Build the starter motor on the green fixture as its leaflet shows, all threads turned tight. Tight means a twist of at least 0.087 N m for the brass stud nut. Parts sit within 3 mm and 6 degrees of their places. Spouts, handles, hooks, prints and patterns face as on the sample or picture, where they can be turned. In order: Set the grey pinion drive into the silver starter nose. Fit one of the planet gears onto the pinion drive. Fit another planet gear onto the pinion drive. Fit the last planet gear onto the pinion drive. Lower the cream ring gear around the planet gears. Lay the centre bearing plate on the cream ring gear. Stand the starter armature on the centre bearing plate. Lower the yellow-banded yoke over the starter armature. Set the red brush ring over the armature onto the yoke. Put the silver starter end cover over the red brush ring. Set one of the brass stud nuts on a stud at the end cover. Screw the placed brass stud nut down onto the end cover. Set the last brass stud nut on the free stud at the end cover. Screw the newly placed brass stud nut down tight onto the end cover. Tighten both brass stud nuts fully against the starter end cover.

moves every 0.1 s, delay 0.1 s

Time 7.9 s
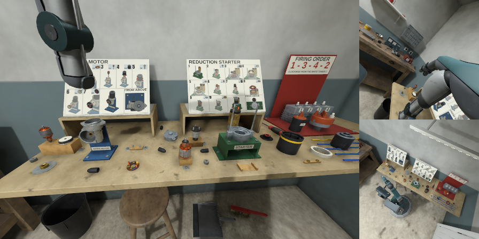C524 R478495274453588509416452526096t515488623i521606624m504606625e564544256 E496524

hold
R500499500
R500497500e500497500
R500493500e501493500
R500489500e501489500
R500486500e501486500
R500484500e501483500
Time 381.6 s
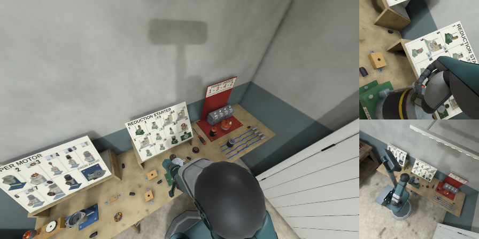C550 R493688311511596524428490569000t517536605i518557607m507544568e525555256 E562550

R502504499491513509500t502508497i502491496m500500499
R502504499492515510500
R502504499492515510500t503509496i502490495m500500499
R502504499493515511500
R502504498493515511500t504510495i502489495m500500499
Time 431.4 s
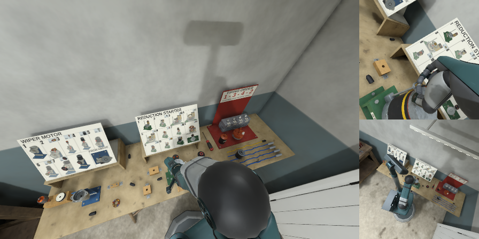C550 R493688311502599512444491583000t515536606i519557608m506545563e526555257 E562550

R502505498494516511500
R501505498494516512500
R501505498494515512500
R501505498495515512500
R501505498496515512500
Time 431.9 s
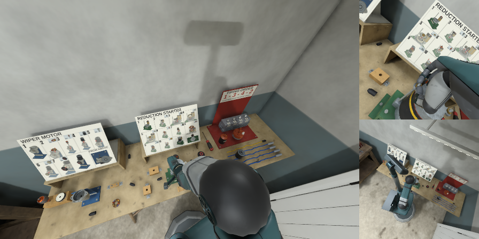C550 R492688310483598503471491595000t514536606i519557608m506545563e526556257 E562550

R501505498497513512500t508516491
R501504498498512511500
R501504498498509508500
R500504498499506506500
R501504498
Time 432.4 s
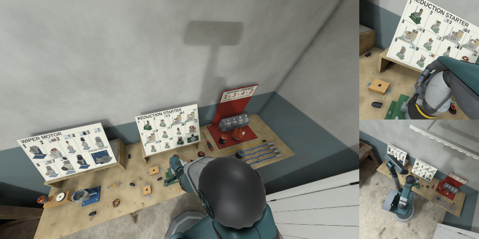C550 R492688310466594505492492599000t514536605i519557608m506545563e526557259 E562550

hold
hold
R500502499t506512494i502486492
R500500499t502504498i501495498
R500499498t500499500i500501500
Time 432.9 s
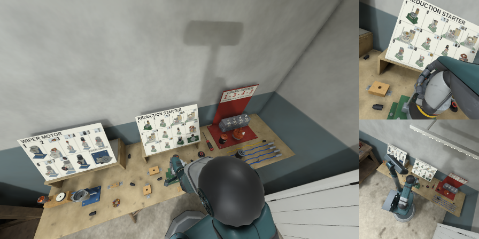C550 R493688310464593505494492599000t515536605i519557609m506545563e526557259 E562550

Rt499496502i500503500
R500499499500498498500t499495501i499505499
R500499500500496495500t499497500
R500498501501492492500t500499499i499503500m500499502
R500497500502489489500t502500500m500499505
